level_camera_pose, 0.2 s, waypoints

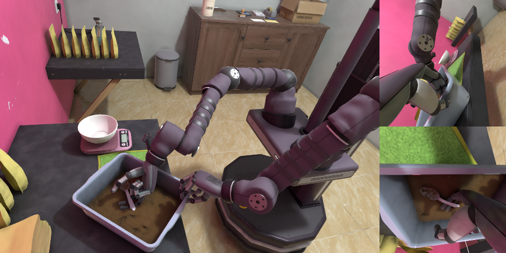R -149 665 473, -82 25 -52, 38 91 -15, 52, tips 16 28 138, 21 93 141, 4 97 141, -9 30 61, -21 31 56. L 72 654 470, -56 83 -1, 63 41 -66, 0, tips 15 -33 139, 24 -49 140, 6 -47 140, -9 -37 58, -23 -35 52. Camera 735, 8 61 79, 99 -13 0
R463666368418525448538591485052t500500500i500500500m500500500r500500500l500500500 L518664368444583499563541434000t500500500i500500500m500500500r500500500l500500500

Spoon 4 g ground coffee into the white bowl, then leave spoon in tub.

R464667369418527449539591487056i500501500m500509499 L518663368445583499563541434000t495485495i497511495m500504498
